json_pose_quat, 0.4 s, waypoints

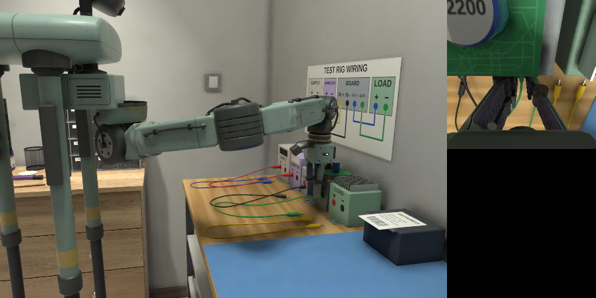R 767 -17 878, -2 0 -100, 4 -100 0, 11. Base. Camera 343 -918 1194, 16 97 -19, 99 -16 0
{"arm": {"position": [0.767, -0.017, 0.878], "rotation": [0.000, 1.000, 0.020, -0.008], "gripper": 0.011}, "base": [0.000, 0.000, 0.000]}

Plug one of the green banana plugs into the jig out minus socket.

{"arm": {"position": [0.768, -0.017, 0.878], "rotation": [0.002, 1.000, 0.015, 0.000], "gripper": 0.026}}
